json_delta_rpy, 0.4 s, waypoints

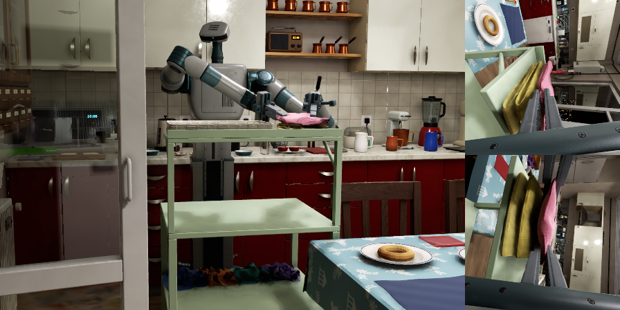R 781 144 1203, 90 35 -26, 27 0 96, 10. L 785 269 1203, 90 -34 -26, 28 0 96, 8. Base. Camera 2793 -467 1301, -97 20 -12, 20 98 1

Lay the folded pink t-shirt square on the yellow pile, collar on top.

{"right": {"position": {"x": 0.1, "y": 0.6, "z": 5.1}, "rotation": {"roll": 0.0, "pitch": 0.1, "yaw": 0.0}, "grip": 0.23}, "left": {"position": {"x": -0.1, "y": -0.2, "z": -0.1}, "rotation": {"roll": 0.0, "pitch": 0.1, "yaw": 0.0}, "grip": 0.00}, "base": {"forward": 0.0, "left": 0.1, "turn_left": 0.0}}
